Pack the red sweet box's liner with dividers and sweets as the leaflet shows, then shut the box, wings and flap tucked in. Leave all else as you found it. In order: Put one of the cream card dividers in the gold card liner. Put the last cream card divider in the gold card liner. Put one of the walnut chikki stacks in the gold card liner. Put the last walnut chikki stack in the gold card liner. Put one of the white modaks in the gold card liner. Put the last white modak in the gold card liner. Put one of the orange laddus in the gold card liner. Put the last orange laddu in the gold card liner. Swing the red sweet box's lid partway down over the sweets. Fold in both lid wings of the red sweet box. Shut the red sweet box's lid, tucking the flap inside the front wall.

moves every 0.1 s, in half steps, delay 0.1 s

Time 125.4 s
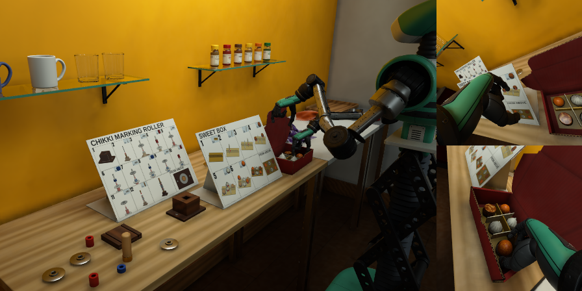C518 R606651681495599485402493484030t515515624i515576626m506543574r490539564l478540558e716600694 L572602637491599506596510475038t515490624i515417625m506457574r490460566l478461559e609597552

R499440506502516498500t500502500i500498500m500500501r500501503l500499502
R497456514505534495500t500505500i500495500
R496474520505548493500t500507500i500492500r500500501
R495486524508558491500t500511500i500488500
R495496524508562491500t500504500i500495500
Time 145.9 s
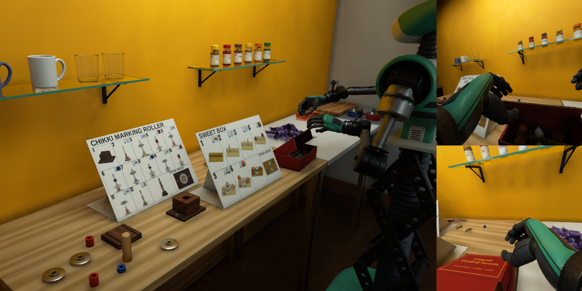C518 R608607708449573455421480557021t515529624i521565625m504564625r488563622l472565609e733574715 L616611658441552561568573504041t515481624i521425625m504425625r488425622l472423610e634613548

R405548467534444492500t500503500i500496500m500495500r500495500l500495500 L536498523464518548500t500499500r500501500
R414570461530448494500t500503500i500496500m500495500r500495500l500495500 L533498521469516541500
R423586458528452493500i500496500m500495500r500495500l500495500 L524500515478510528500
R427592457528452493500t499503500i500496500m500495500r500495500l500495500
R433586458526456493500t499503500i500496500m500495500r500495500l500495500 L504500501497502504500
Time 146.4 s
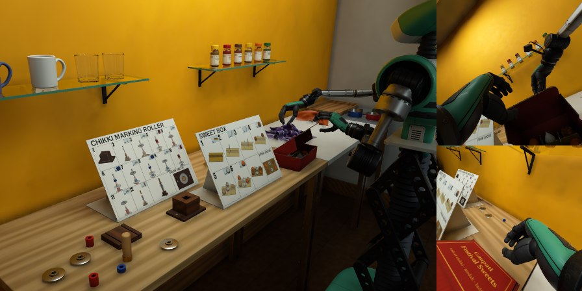C518 R588620702473587458404477513009t516535624i521559625m504557625r488556622l472557609e708579709 L623610663431546556539589476040t515480624i521425625m504426625r488425622l472423610e632612550

R443574460522464494500t500504500i500495500m500495500l500497500 L500500498500502500500
R463562470517476497500t500504500i500495500m500496500
R485550483508488500500t500504500i500495500
R502546492t500504500
R509550494t500503499i500498499m500499499
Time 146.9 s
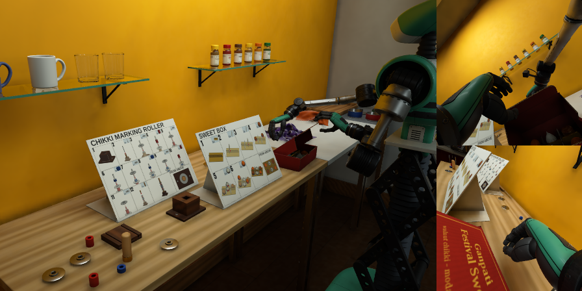C518 R577639695487593467403480483000t515540624i521552626m504551626r488551622l472553609e683581692 L623610663431545556538589475040t515480624i521425625m504426625r488425622l472423610e631612550

R511542494t501513495i499492497m500496498
R514530493t503523490i499487495m500494497
R512514492t504529486i498483493m501492496
R514506491t504527486i498483492m501493496
R511502494
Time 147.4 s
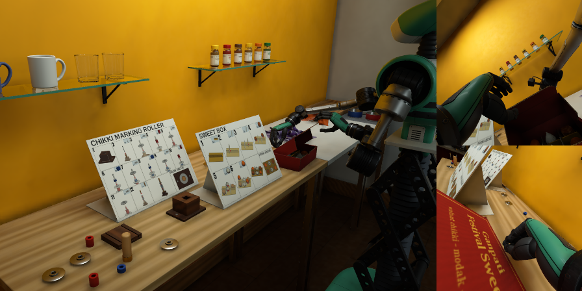C518 R579647693487593467404480483000t515546623i523551626m504549625r488551622l472553609e685585691 L623610663431545556538589475040t515480624i521425625m504426625r488425622l472423610e631612550

Rt504523487m500491496r500496500l500497500
Rt503516492i497487494m500495497r499500500l500500501
R500500498t502508497i498491497m500497499r500501500l500501500
Rt502507497
Rt503512495i499488495m501496498r500501500 L493506507t500499500r500502500l501502500
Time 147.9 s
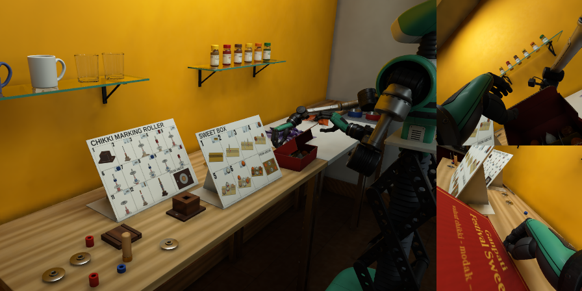C518 R581647693487594467403480483000t514547622i521553626m504549625r487550622l472552610e687586692 L623610663431545556538589475040t515480624i521425625m504426625r488425622l472423610e631612550

Rt503515493i499487494m501495497 L482516519502498502500t501493499i500503500m500502500
Rt504519491i499485493m501494496 L474520527502496502500t500498500i500502500r500502500l500501500
Rt504522489i498484493m500493496 L472520527t500496500i500505500m500505500r500505500l500504500
Rt504524488i496484493m500490496r500498500l500499500 L475514522t500493500i500509500m500509500r500510500l500509500
Rt503518490i494490495m500491496 L479512514t500490500i500512500m500512500r500512500l500511500
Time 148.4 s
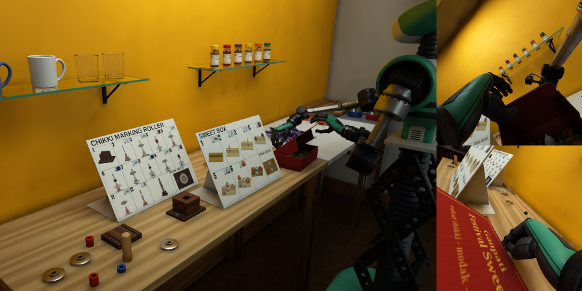C518 R581647693487594467403480483000t515550621i526547624m504550625r487551622l472553609e687586692 L618614667429544555537590476034t515477624i521428625m504428625r488429622l472425610e631612554

Rt503515491i495490495r500496500l500496500 L488508510t500497500i500505500m500505500r500505500l500505500
Rt503503499i497495498m502500499r500501500l500501500 L495504505t500498500i500505500m500505500r500506500l500506500
Rt504507496i499491496m502498498l500501500 L500502502502500500500t500498500i500505500m500505500r500505500l500506500
Rt505509496i501490495 L502502498502500502500r500506500l500506500
Rt505513493i499487494m501495497 L502502498502500502500t500496500i500506500m500505500r500506500l500506500
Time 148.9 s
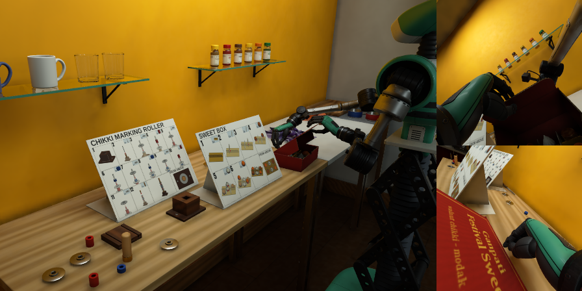C518 R581647693487594467403480483000t514556618i521548624m504548624r487550622l472553609e687586692 L615616670429544555537590477013t515469624i521441626m504441625r488442622l472439610e631612556

Rt504514492i498487494m501495497 Lt500496500i500505500m500505500r500506500l500506500
Lt500496500i500506500m500505500l500506499
Rt505511494i499488494 Lt500496500i500505500m500505500
Rt505511494 Lt500499499i500502499m500501499r500502500l501503500
Ri500487494 Lt501487496i499507497m500502498r500504499l501501500
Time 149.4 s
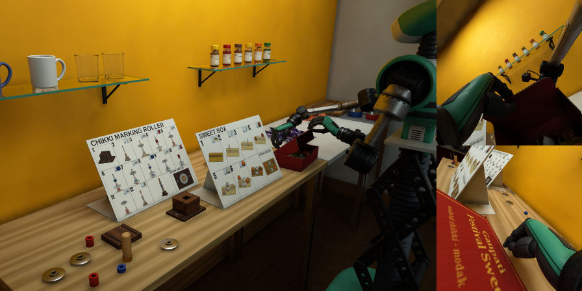C518 R581647693487594467403480483000t513556618i520548624m503548624r487550622l472553609e687586692 L616616670429543556536590477002t515465624i521448626m504448626r488448622l472446609e631612556

Rt505513492i499487494 Lt502476490i499512494m500505497l501502500
L500500500501500504500t504469486i499513493m500506497l501502499
L498500502509500514500r501504498e490496508
L496502501516500524500t504469486i499514493m501506497r501505498
L500510500519500528500m501507497
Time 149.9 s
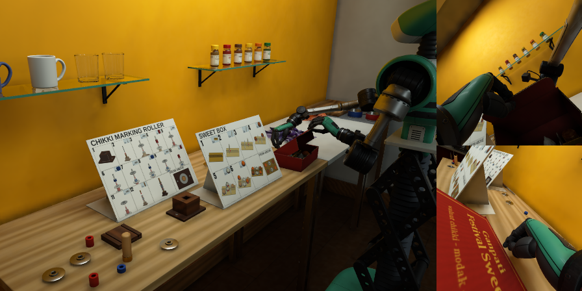C518 R581647693487594467403480483000t513557618i520547624m503548624r487550622l472553609e687586692 L615616670426536557531593480000t516462624i521450625m504450624r487450622l473447609e629612557

L505520497519500528500t503471487
L507526497517500526500
Ri499486494m501491497r500496500l500498500 L503530496516500522500
Ri499486493l500496500 L500532498515500519500i503516493m500508496l500503499
Rr500497500 L494534501511500514500
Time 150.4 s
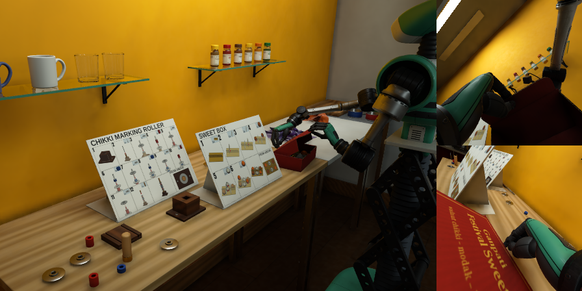C518 R581647693486594467403480483000t513556618i521548625m502547624r487549622l472552609e687586692 L617621669421510560508599494000t515462624i517449625m504449625r487450622l472446609e631613562

L489534504508500512500
L482534507507500507500t504473487i502517492r501507497
R503502496500498498500t505513493 L478534510t504472486m501508496r501506497l501503499
R503502495 L471534511
L469532512500498498500
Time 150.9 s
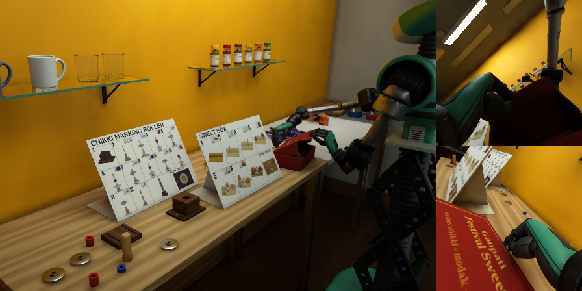C518 R580647693486594468403480483000t513557618i522550625m502546625r487547622l472549609e687585692 L618626669421499561499600500000t516459623i523448626m503448625r486448623l472446610e633613567

Ri497483492 L465530513
L464526515
L467524514i496516493r502507497
L469526512
L469528512t502479492i498512495m501509497r502506498
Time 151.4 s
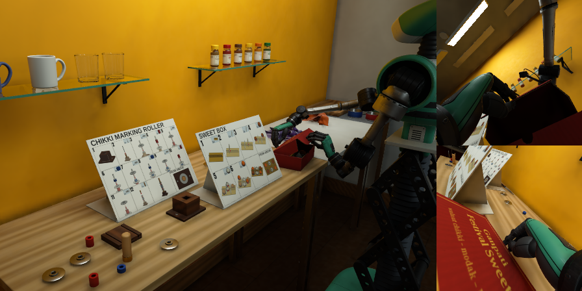C518 R580646694486594469403480484000t513559618i523552626m503546625r487547622l472549609e686585692 L615630671420496560496600502001t515462623i520448626m503444626r486446623l473449609e635613572

L469536510492500488500t502494499i504506498m501504499r500503499
Rm502494496 L472540507489502482500t502501500i505502499m501502499r500502499l500499500
L479532504486502477500t501499499i502501499m500502499r500502499l500498500
L490514498485500473500t501494498i500503499m500506498l500499500
L509496485480500466500t501492498i500501499m500507498r501506498l500499500
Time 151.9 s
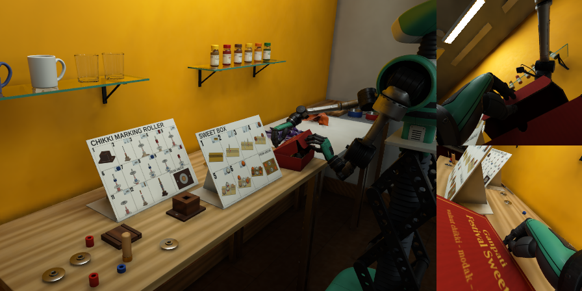C518 R580647694486594469403480484000t513559617i523551626m503545624r487547622l472549609e686585692 L614635671420502560501600498016t514473626i523447626m502437627r485439625l473448609e636614572

Rm502494497 L526482473476502456500t502494498i501494500m501504498r501503497l500495500
L538466465471502449500t502499498i501485500m501497498r501493497l499488500
L537452469468500445500t501496498i500490499m501501497r501495498l499494500e501496423
L514432491463500440500t500504499i498489499m502495498r501492499l500491501e499494453
L485414515460500437500t499504500i497496500m501497500l500492501e497498495
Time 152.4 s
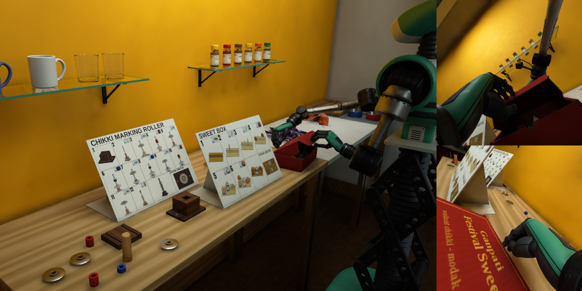C518 R581647692487594468403481483000t515558618i523547624m505545624r487547622l472549609e687585692 L622629664430548553541588475019t516470624i524436625m503437625r487436622l472439609e635614552

L463404533458500433500t499510501i498493501m501491501r501492500l500489500e495502544
L451412541458500433500t500507501i499497501m500495501r500495500l500492500e493500588
L442436548458500433500t500510500i499493500m500491500r500492500l500490500e479488616
L437464549460502437500t500503500i499498500m500497500r500498500l500496500e452464621
L440484545465502442500t500507500i500494500m500493500r500494500l500493500e432446605
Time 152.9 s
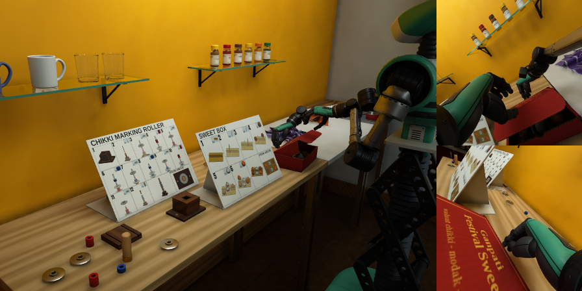C518 R581647693487594468403481483000t515558618i523547624m505545624r487547622l472549609e687585692 L613612671468590530577543453037t515480624i521428626m504428625r487427621l472426609e633613567

L448492537471500453500t500510500i500490500m500490500r500490500l501493500e433442579
L469496520483500472500t500511500i500488500m500488500r500488500l500488500e461462543
Rt502501499i497493497m500500498r500504500l500504500 Lt500507500
L502500498500500498500
Rt502505497i497492496
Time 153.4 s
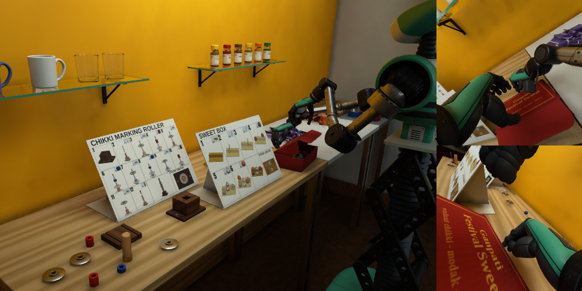C518 R581647693487594468403481483000t515557618i522548624m505545623r487549622l473551609e687585692 L604610678500600510584505446064t515493624i521414626m504414625r487414621l472411609e621603584

Rt504512493i497486493m500498498
Rt504513493m500498499 L502508498e495500493
R498500498t504512493i498486494m501496499r500498500l500499500 L514534489500498500500e489502473
R499500496500498500500i497487494m501495499r500496500l500496500 L527560479500496500500e496512458
R500498492t504509495i497489495m500499499r500501500l500501500 L527572477e518524461
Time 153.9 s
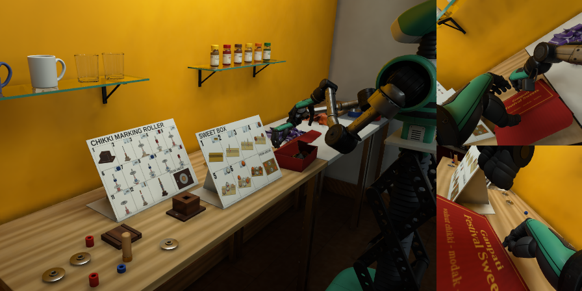C518 R580647693487594468403481483000t514558618i522547624m504545622r487550622l472553609e687585692 L605613678500599510585505447065t515493624i521414626m504413625r487413621l472411609e620603582

R502498492500498500500t504507496i499490495m500503501l500501500 L519566485498498498500e528526471
R502498492500498500500 L509556494497500495500
Rt506511494i500488494m500502502r500501500 L502548498497500493500
R499500496500498500500t505513493i498486494m500498501r500496500l500496500 L498538502497500493500
Rt504512493i497487494 L493530503497500495500t500497500
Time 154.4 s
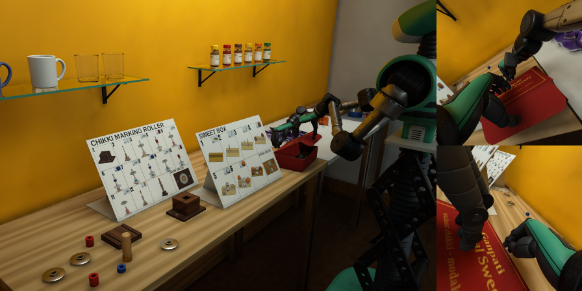C518 R580647691488594468404481481000t514558618i522546624m505542620r487551622l472552609e687585692 L610628674503600508585502448067t515495624i521414626m504413625r487413621l472411609e625608575

Ri496488494 L493524505
Rt504513493i497486493m501497499 L491522504502500502500t500494501
Rt505513493 L489522506503500505500t500493501
Ri499486493 L487522506t501492501
L487520506503500505500t501489501
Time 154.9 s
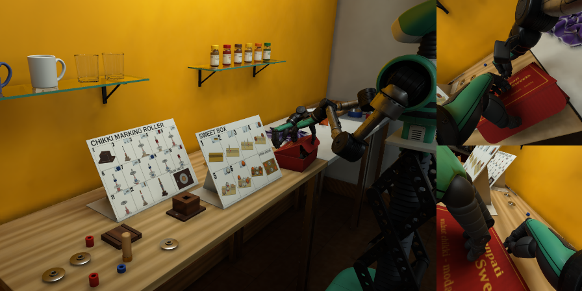C518 R580647690488594468404481480000t514557618i521546624m505539620r487547622l472548609e686585692 L608635675504600508585500448070t515499624i521414626m504413625r487413621l472411609e626608575

Rt504514492 L489520506505500507500t501488501
L496522501507500514500t500491501i500501500m500501500r500502500l500501500
L500526498509498518500t500488501i500503500m500502500r500505500l500506500
L505528495510498520500t500489501
L507534493511500518500
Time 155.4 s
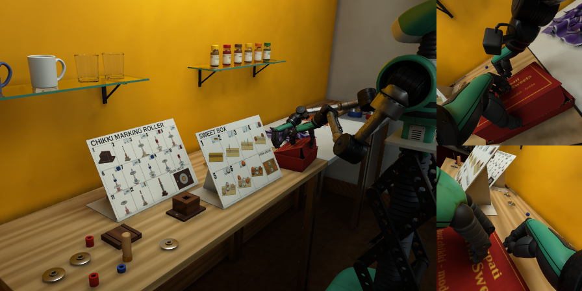C518 R580647691488594468404481480000t515557618i522546624m505539620r487547622l472548609e686585692 L607639676496599513585510448073t515501624i521415626m504413625r487415621l473414610e627609572

L507540493507500514500
L507540493503500507500r500501500
L510532492494500491500r500501500
L513524488486500477500
L517524487482500468500r500502501e496498511
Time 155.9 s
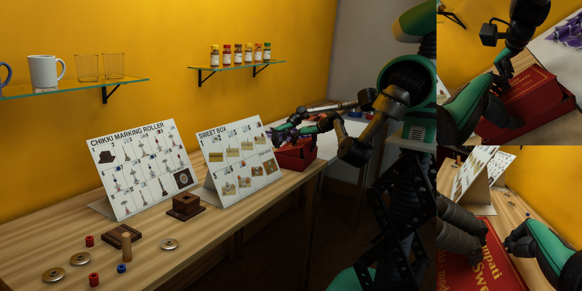C518 R580647691487594468404480480000t515557618i522546624m505539620r487547622l472548609e686585692 L609641675487598518584520449076t515500624i521411625m504407624r487411621l472417609e629611569

L524526484478500465500r500502501e497498514
L531532480480500467500r500502501e504500511
Rt503509495i498492496m499505502r500504500l500503500 L531540478481500472500r500502501
Rl500504500 L531546480485500475500r500502500
Rt503510495i498491496l500504500 L526550481486500479500r500502501
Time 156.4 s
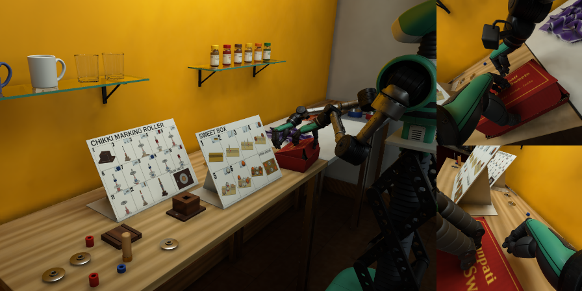C518 R581647690488594468404481480000t514557618i521546624m505540620r487549622l473550609e687585692 L613639673503600509586502448074t515492625i521407625m504401623r488405621l472417609e628610572

Ri499490495m500504502 L522552484487500481500
Rm500504503 L520554483
Rt505508495i500490495 Lr500502501
Rt505511494i499489495
Rt505512493m500503502 Lt500498500i499513501
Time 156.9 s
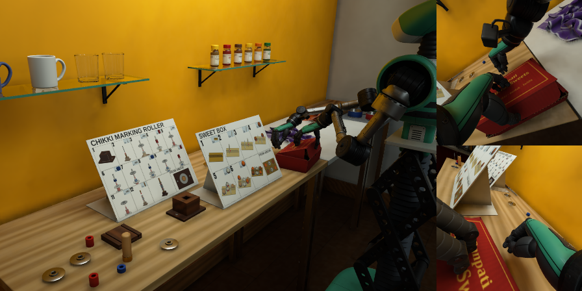C518 R581647690488594468404481480000t513558618i521546623m505540619r487551622l473553609e686585692 L614639672503600509586502448074t515491625i521405624m504399623r488403621l472417609e628610571

Rt504511494i497490495 Lt500496500m500517502
Rt503508495i497490495m500503502 Lt500495500i499515501
Rt504510494
R497502504t506513493i500488495m500503503
R497504504
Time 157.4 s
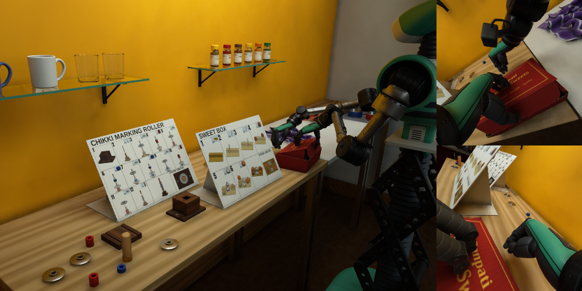C518 R581647690488594468404481480000t512558618i519545623m505539618r487551622l473553609e686585692 L614639672503600509586502448073t516490625i521404624m504399623r488403621l472417609e628610571

Rt506512493i500490495m500504503
Rt505506497i500492496m500505504
Rt504506497
Rt503509495i497491495m500503502
Rt503508496i497491496
Rt503508495
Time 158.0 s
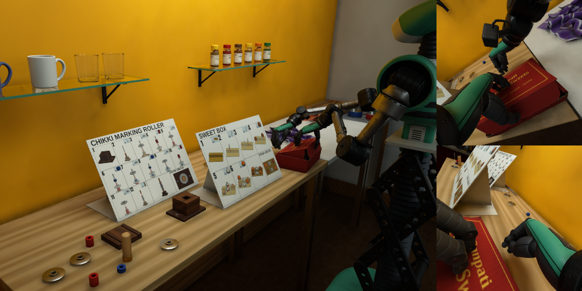C518 R581647690488594468404481480000t515559618i523545623m505541620r487551622l473553609e686585691 L614639672503600509586502448073t516490625i521404624m504399623r488403621l472417609e628610571

Rt503508495
Rt502506497i495493496m500503502
Ri495492496
Rt503508496
Rt504509495i499489495m500503503
Rt505508495i499489495m500504503
Ri500490495
hold
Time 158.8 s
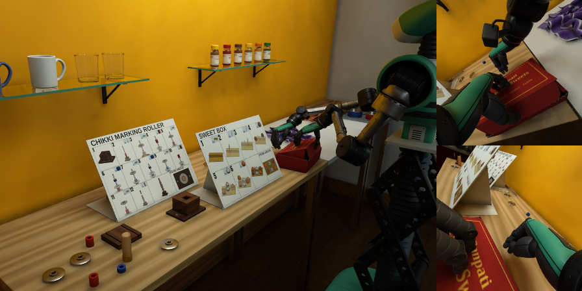C518 R581647690488594468404481480000t512558618i519545623m505539619r487551622l473553609e686585691 L614639672503600509586502448073t516490625i521404624m504399623r488403621l472417609e628610571

Rt505511494i499490495m500504503
Ri496492496m500502501
Rt503510494
Ri497490495
Rt504510494i498489495m500502502
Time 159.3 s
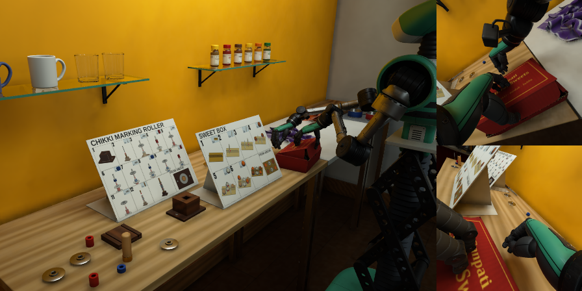C518 R581647691488594468404481480000t514560617i522546623m505541619r487551622l473553609e686585691 L614639672503600509586502448073t516490625i521404624m504399623r488403621l472417609e628610571

hold
Rt503509495i496491496 L513546488487500481500
R498504502t504506496m500503502 L510536492491500486500
Rt504505498i499490496m500504503 L505524495494498491500
R498506502t505505497i500490495 L500510500495498493500
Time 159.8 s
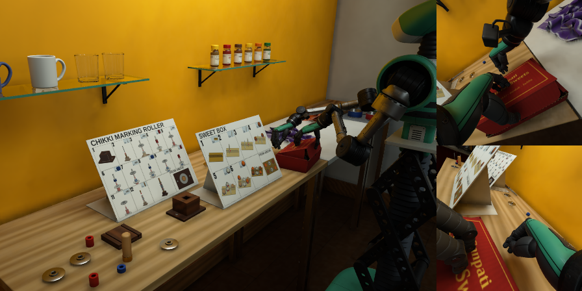C518 R580647691488594468404481480000t512560617i519546624m505540619r487551622l473553609e686585691 L614639672502600509586503449073t515490625i521406625m504400623r488404621l472417609e628610571

Rt505504498i500491495 L495502503497498495500
R500504500t505503499i501491496 L493496505498498498500
Rt506508496i501491496m500504503 L489496506500498500500i500508500
Rt505509495i500490495 L484498509
R500502500t503504498i497492496m500504502 L480502510500500500500t500495500i500501500
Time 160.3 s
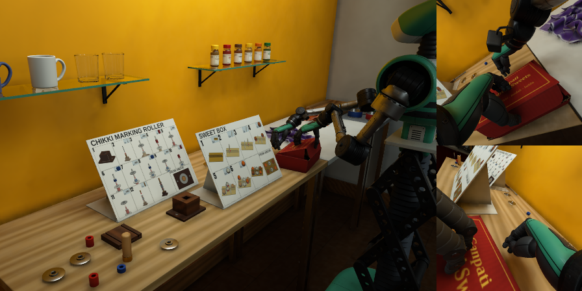C518 R580648691488594468404481480000t515561617i524545624m505541620r487551622l473553609e686585691 L612638673500600510586505450066t515495625i521417625m504411625r488406622l472417609e628610572

Ri496493497 L480502510502500500500
Rt504506497i499490496m500503502 L480502510
Ri498489495 L482502511502500502500
Rt504508495i497485493m500498502r500496500l500496500 L486502507
Ri493488494m500497500
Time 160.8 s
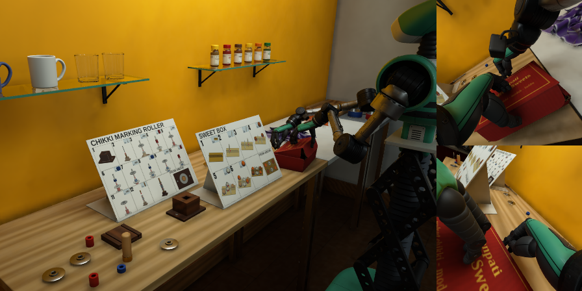C518 R580648691487594468404480481000t516562616i526546624m505542621r487551622l473553609e685585691 L608638676499599510586506450068t515500624i521418625m504415625r488406622l472417609e627609574

Rt503508495i494488494 L494500501
Ri497485493
hold
hold
hold
hold
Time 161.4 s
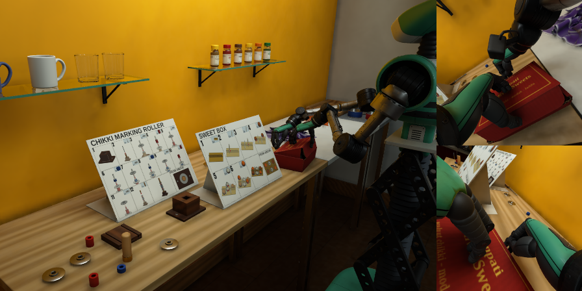C518 R580648691487594468404480480000t512562616i521547625m504540621r487547622l473549609e685585691 L607638676499599511586506450068t515499624i521418625m504416625r488406622l472417609e627609574

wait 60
L493498503
L491498504
L487496506500498500500
L486496507
R500500500500500500500 L500500500500500500500
Lt500488501
